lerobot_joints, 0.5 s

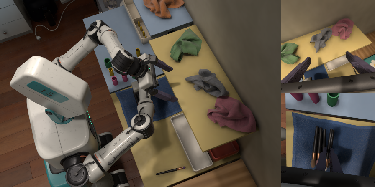R joints 91 -16 -105 59 99 -78 -15, 444 138 47, 0 0 -100, 100 -2 0, 11. L joints 120 6 -69 82 -99 99 -119, 503 -53 463, 62 -17 -77, -26 -96 0, 128. Torso joints 302. Base. Camera 267 -600 1515, 9 46 -88, 93 -35 -9
{"right_j1.pos": 91.0, "right_j2.pos": -15.9, "right_j3.pos": -104.7, "right_j4.pos": 58.8, "right_j5.pos": 98.7, "right_j6.pos": -78.0, "right_j7.pos": -15.3, "right_grip.pos": 9, "left_j1.pos": 119.8, "left_j2.pos": 6.4, "left_j3.pos": -69.4, "left_j4.pos": 82.1, "left_j5.pos": -99.3, "left_j6.pos": 98.7, "left_j7.pos": -119.1, "left_grip.pos": 100, "t1.pos": 301.7, "forward.pos": 0.0, "left.pos": 0.0, "turn_left.pos": 0.0}

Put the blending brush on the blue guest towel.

{"right_j1.pos": 89.3, "right_j2.pos": -16.1, "right_j3.pos": -105.5, "right_j4.pos": 58.3, "right_j5.pos": 97.5, "right_j6.pos": -76.7, "right_j7.pos": -15.2, "right_grip.pos": 7, "left_j1.pos": 119.8, "left_j2.pos": 6.4, "left_j3.pos": -69.3, "left_j4.pos": 82.1, "left_j5.pos": -99.3, "left_j6.pos": 98.7, "left_j7.pos": -119.1, "left_grip.pos": 100, "t1.pos": 301.7, "forward.pos": -0.1, "left.pos": 0.0, "turn_left.pos": 0.0}
